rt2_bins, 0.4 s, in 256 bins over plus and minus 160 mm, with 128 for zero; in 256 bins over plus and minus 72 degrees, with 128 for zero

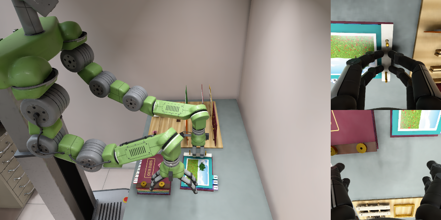R 472 -257 105, 0 0 -100, 98 -19 0, 126, tips 18 -88 137, 18 88 138, -18 88 138, -18 -88 138. L 613 -19 39, 1 3 -100, 19 98 3, 7, tips 18 11 146, 18 -12 145, -18 -11 146, -18 14 146. Base. Camera 465 -847 904, 0 82 -57, 100 -5 -7

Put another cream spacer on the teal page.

0 128 128 128 128 128 128 0 128 128 128 128 128 128 128 128 128 128 128 128 128 128 125 128 128 128 255 128 128 128 128 127 128 128 128 128 128 128 128 128 128 128
